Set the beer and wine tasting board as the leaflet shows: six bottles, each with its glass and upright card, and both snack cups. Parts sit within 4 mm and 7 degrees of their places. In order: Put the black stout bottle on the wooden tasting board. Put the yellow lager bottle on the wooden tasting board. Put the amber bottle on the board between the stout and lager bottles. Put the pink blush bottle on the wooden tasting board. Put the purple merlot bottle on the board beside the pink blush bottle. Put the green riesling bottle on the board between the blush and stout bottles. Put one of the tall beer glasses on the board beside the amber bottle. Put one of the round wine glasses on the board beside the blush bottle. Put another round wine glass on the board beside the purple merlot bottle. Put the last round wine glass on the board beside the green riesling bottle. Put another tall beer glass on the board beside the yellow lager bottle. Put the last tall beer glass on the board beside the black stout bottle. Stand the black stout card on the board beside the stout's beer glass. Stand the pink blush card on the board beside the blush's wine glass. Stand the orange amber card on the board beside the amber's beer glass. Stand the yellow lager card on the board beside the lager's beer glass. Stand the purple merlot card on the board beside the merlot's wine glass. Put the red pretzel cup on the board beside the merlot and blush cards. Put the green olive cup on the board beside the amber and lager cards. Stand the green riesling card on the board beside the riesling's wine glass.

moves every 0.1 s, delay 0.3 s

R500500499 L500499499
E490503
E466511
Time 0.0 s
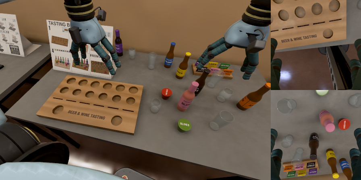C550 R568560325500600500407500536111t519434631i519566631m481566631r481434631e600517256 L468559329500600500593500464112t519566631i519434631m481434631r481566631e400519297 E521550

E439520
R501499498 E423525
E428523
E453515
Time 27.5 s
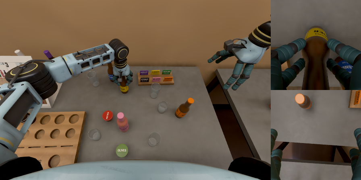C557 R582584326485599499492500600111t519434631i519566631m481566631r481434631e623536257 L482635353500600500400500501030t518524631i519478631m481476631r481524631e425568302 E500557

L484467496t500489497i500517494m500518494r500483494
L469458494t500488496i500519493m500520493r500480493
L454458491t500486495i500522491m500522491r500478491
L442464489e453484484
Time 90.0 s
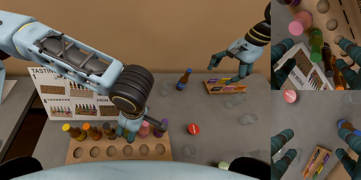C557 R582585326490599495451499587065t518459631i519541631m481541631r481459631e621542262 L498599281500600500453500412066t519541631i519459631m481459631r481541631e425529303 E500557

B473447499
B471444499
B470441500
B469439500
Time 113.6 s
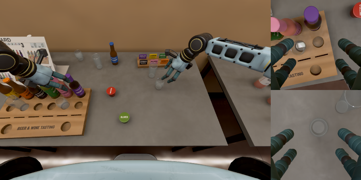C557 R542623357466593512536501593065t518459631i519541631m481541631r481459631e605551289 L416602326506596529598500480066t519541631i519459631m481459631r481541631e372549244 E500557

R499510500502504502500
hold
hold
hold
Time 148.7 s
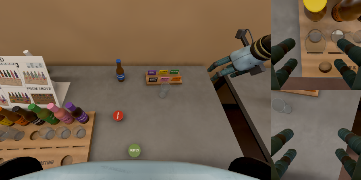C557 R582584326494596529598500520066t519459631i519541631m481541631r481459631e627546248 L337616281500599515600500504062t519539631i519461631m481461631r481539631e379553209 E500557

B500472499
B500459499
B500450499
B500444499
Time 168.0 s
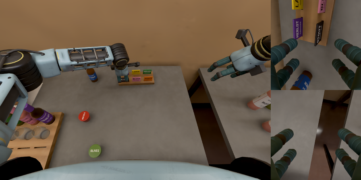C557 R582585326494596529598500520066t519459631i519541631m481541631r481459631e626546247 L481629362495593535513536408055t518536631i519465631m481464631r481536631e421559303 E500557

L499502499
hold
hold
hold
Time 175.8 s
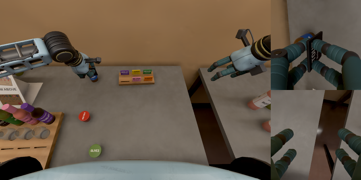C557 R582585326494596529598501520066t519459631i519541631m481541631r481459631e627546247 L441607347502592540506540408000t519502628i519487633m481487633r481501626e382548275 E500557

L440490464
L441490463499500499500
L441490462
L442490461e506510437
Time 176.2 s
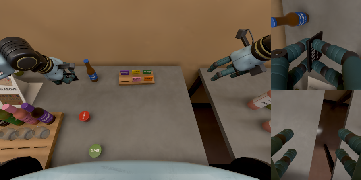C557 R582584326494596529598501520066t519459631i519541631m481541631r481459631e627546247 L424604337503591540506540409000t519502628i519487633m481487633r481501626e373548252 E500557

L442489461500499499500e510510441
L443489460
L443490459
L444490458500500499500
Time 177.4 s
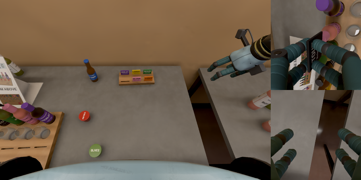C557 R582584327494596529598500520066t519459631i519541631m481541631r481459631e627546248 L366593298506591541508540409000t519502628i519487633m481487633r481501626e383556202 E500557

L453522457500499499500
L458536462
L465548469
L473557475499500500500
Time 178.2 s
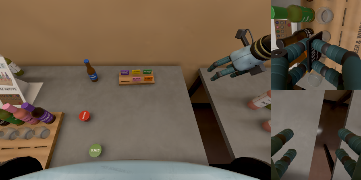C557 R582584327494596529598500520066t519459631i519541631m481541631r481459631e627546248 L334606270509591541509541409000t519502628i519487633m481487633r481501625e387560197 E500557

L497555496
L499542497
L500524498
L500511499
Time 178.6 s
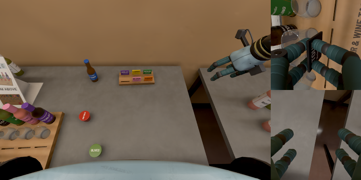C557 R582585327494596529598500520066t519459631i519541631m481541631r481459631e627546248 L330629267510591541509540409000t519502628i519487633m481487633r481501625e387567200 E500557

hold
L500500499500500500500
hold
hold
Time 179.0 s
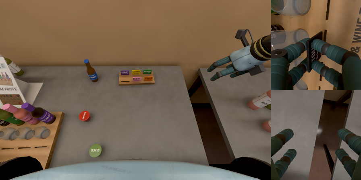C557 R582585327494596529598500520066t519459631i519541631m481541631r481459631e627546248 L330640266509591541510540409000t519502628i519487633m481487633r481501625e386570202 E500557

hold
hold
hold
L502500500
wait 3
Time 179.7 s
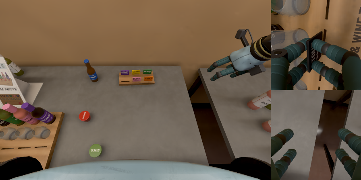C557 R582585327494596529598500520066t519459631i519541631m481541631r481459631e627546248 L330640266509591541510540409000t519502628i519487633m481487633r481501625e386570203 E500557

hold
L501501498
L502503497501500500500
L503505497502500500500
L502506498
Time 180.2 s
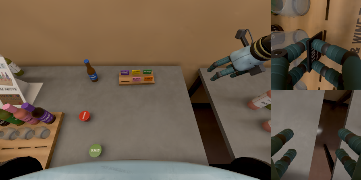C557 R582585327494596529598500520066t519459631i519541631m481541631r481459631e627546248 L330640266509591541510540409000t519502628i519487633m481487633r481501625e386570203 E500557

L501506498
L499505499
L498504499
L499504499500500504500
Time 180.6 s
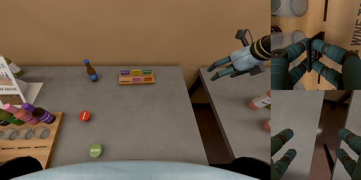C557 R582585327494596529598500520066t519459631i519541631m481541631r481459631e627546248 L330642266509590543509542410000t519502628i519487633m481487633r481501625e387571202 E500557

L502504499499500508500
L504505499499500509500
L505505499500500508500
L504505500500500506500
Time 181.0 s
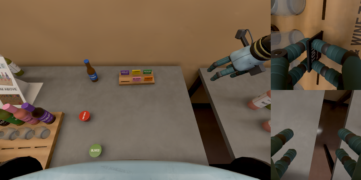C557 R582585327494596529598500520066t519459631i519541631m481541631r481459631e627546248 L330643265509590543509542410000t519502628i519487633m481487633r481501625e387572203 E500557

L503506500
L501506500500500502500
L501505500
hold
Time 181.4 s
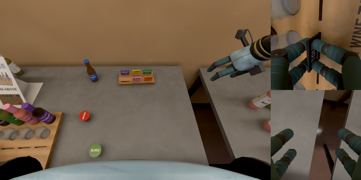C557 R582585327494596529598500520066t519459631i519541631m481541631r481459631e627546248 L331646265499591542505542409000t519501628i519487633m481487633r481500625e389572199 E500557

hold
Lt500500501i500503499m500502499r500499500
Li500491500m500491500
Lt499500501i500492499m500492499r500498500
Lt499499500r500497500
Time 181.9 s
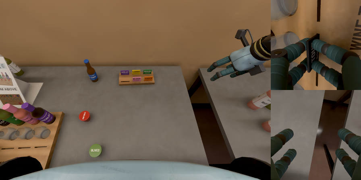C557 R582585327494596529598500520066t519459631i519541631m481541631r481459631e627546248 L331647265498591542504542409000t519501628i519487633m481487633r481500625e390572199 E500557

Li500491499m500490499r500498500
Lt500500499i500494501m500494501r500500499
Li500496501m500496501r500501499
Lm500500501r500502500
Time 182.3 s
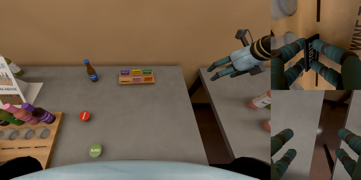C557 R582585327494596529598500520066t519459631i519541631m481541631r481459631e627546248 L331647265498591542504542409006t518501629i519480633m481479633r481499626e390572199 E500557

Lr500501500
Li500500499m500500499
Li500499498m500499498
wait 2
Li500499499m500499499
R496502501500498499500t500513501i500488500m500488500r500512500 L500499498
R488507505499494498500 L500499497
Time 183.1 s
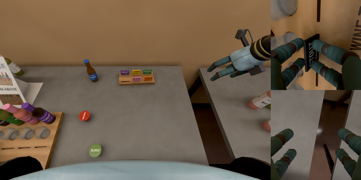C557 R582585327494596529598500520066t519459631i519541631m481541631r481459631e627546248 L331647265498591542504542409011t518501628i519474632m481474632r481500625e390572199 E500557

R477513511499489497500t500512500i500488500m500488500r500512500 L500492496
R467519516498485495500t500513500i500488500m500488500r500512500 L500480498
R460523519498482494500t500511500i500488500m500488500r500512500 L502464499
R456525521499480493500t500505500i500494500m500490500r500511500 L504449500e503482487
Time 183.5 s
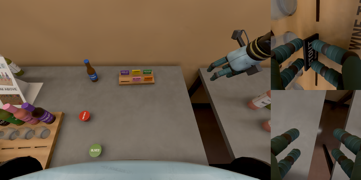C557 R580586328494596528597499524046t519469632i519532631m481532631r481468631e626546249 L331647265498591542504542409012t518501628i519473631m481473631r481500625e390572199 E500557

R454526521499479493500t500504500i500494500m500495500r500505500 L509439501499501500500e505479485
R454526521500479493500t500503499i500496499m500497499r500502499 L517435503e507478484
R454526521500478493500t500507498i500491498m500493498r500506498e471495548 L528439504499502499500e510480483
R454526521501478493500t500501500i500498500m500498500r500501500e468497546 L540446506499502499500e514483481
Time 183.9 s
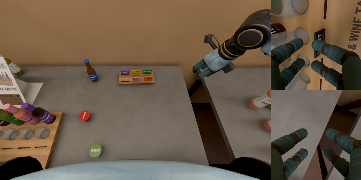C557 R566593334496597524590493543026t519480631i519522631m481520631r481480631e623543263 L332634265498591542505542409012t518501628i519473631m481473631r481500625e391568195 E500557

R455525520502479493500e466499542 L548456509e515482482
R456524519502480494500m500502501 L551465514499502500500e510458485
R458524518502481494500 L552471520e505431492
R457524519503480494500 L551474529e498435502
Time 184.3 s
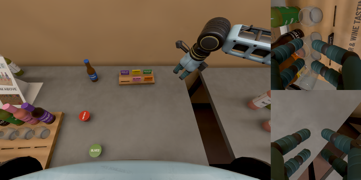C557 R551602342499597523575486564016t519484631i519516631m481516630r481483630e613542280 L341614266498591541503541409012t518501628i519473631m481473631r481500625e394561189 E500557

R456525520504479494500 L549475539500502498500
R454526521504479494500 L543475548500502498500
R454527520504479494500 L536479551
R454528520505478494500 L528488546500501499500
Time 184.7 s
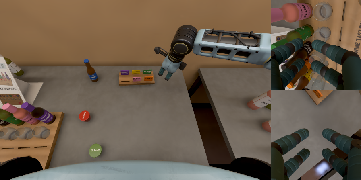C557 R536611348501597524557479579019t519482631i519518631m481518631r481482631e600543293 L358604274498592539502539408012t518502628i519473631m481473631r481500625e397543186 E500557

R455528520506478494500 L522496536500501499500
R457530519506478494500e453514515 L514499521
R460533517507479495500
R463536516507479495500
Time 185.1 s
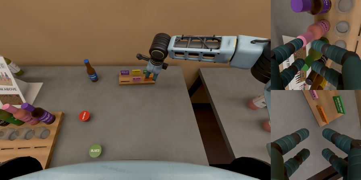C557 R522619355502596528537474589019t519482631i519518631m481518631r481482631e586547301 L369598288499592538501538408012t518502628i519473631m481473631r481500625e390537194 E500557

R469538513507480496500
R478536509506483497500
R488530505504488498500
R496519502503493499500
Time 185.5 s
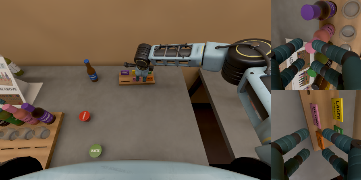C557 R508630361501594534512466593019t519482631i519518631m481518631r481482631e570553306 L372599294500592538501538408012t518502628i519473631m481473631r481500625e387537198 E500557

hold
L501499499
hold
hold
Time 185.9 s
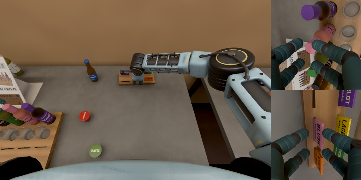C557 R502641364499592538496462592019t519482631i519518631m481518631r481482631e563559306 L372598294500592539501539408012t518502628i519473631m481473631r481500625e387537198 E500557

Rt500505501i500503500m500503500r500502501
Rt500507499r500506498
Rt500507499m500503500r500506498
Rt500508498i500503500m500504500r500506498
Rt500507498i500503500r500506498
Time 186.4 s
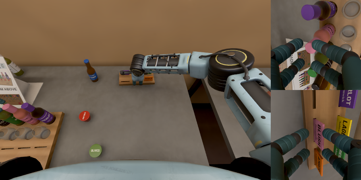C557 R502641364498592539495461592019t519483631i519518631m481518631r481482631e563560306 L372598294500592539501539408012t518502628i519473631m481473631r481500625e387537198 E500557

Rt500507498i500503500m500504500r500505498
Rt500506498i500503500m500504500r500505498
Ri500503500m500504500r500505499
Ri500504500r500504499
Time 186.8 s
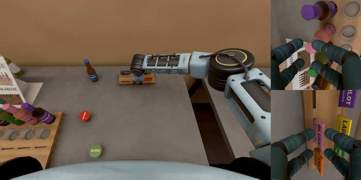C557 R502641364498592539495461592013t519493630i519522631m481522631r481489629e563560306 L372598294500592539501539408012t518502628i519473631m481473631r481500625e387537198 E500557

Rr500504499
Rr500504499
Rr500504499
Rr500504499
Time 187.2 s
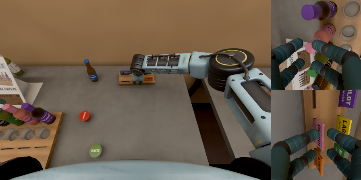C557 R502641364498592539495461592010t519498628i519525631m481526631r481494628e563560306 L372598294500592539501539408012t518502628i519473631m481473631r481500625e387537198 E500557

Rr500503499
hold
hold
hold
hold
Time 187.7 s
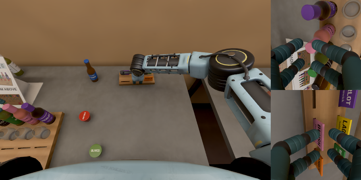C557 R502641364498592539495461592012t519498628i519527631m481527631r481500626e563560306 L372598294500592539501539408012t518502628i519473631m481473631r481500625e387537198 E500557

hold
R501509503
R501518507
R501521509
R501517507
R501510504
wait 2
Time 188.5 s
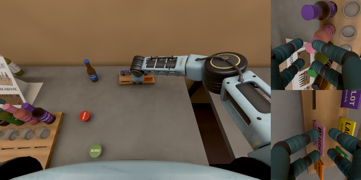C557 R502646366498592539495461592012t519498628i519527631m481527631r481500626e561563305 L372598294500592539501539408012t518502628i519473631m481473631r481500625e387537198 E500557

hold
Ri500493500m500493500
Ri500492502m500492502
hold
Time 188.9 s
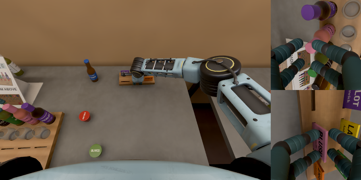C557 R502649368498592539495461592012t519498628i519527631m481527631r481500626e559565305 L372598294500592539501539408012t518502628i519473631m481473631r481500625e387537198 E500557

Ri500491501m500491501
Ri500489499m500489499
Ri500489498m500489498
Ri500489497m500488497
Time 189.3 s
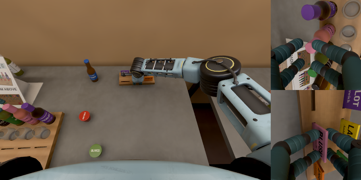C557 R502649367498592539495461592006t519498628i519521633m481521633r481500626e559565305 L372598294500592539501539408012t518502628i519473631m481473631r481500625e387537198 E500557

Ri500486495m500487496r500502498
Rt499503499i500485495m500486496r500504498
Rt499505498r500506497
Rt499507497r500509496
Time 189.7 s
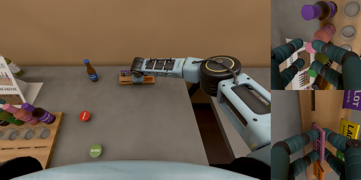C557 R502648368498592539495461592000t519497628i519513633m481513633r481498626e559565305 L372598294500592539501539408012t518502628i519473631m481473631r481500625e387537198 E500557

Rt499509496r500512494
hold
hold
R501491499
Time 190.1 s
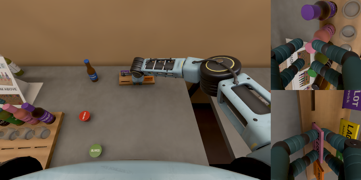C557 R502648368498592539495461592000t518497629i519512633m481512633r481498626e559565305 L372599294500592539501539408012t518502628i519473631m481473631r481500625e387537198 E500557

R501480499e506486502
R501464499e510477504
R501454499e511473504
R501448499e512472503
